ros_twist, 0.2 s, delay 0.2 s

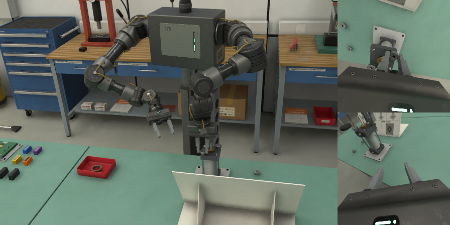R 453 53 128, 60 63 -50, 72 -69 0, 58. L 579 285 171, 0 0 -100, 21 -98 0, 24. Camera 1760 750 1018, -79 -41 -47, -43 90 -6

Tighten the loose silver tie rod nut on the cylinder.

right_twist: {linear: {x: 0.000, y: 0.000, z: 0.000}, angular: {x: 0.00, y: 0.00, z: 0.00}}
right_gripper: {position: 0.058}
left_twist: {linear: {x: 0.000, y: 0.000, z: 0.000}, angular: {x: 0.00, y: 0.00, z: -1.85}}
left_gripper: {position: 0.000}
